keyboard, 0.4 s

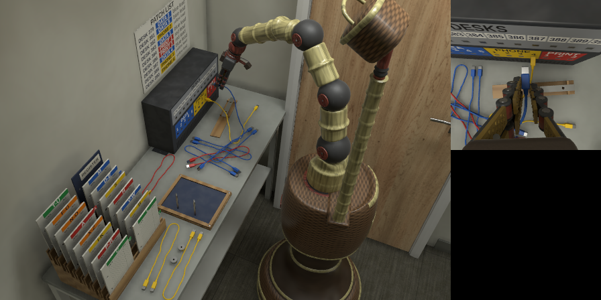R -23 1280 1728, -32 94 10, 32 1 95, 12. Camera 2308, 0 71 71, 100 0 0

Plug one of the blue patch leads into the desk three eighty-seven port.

> a25 f24 w24 e3 x12
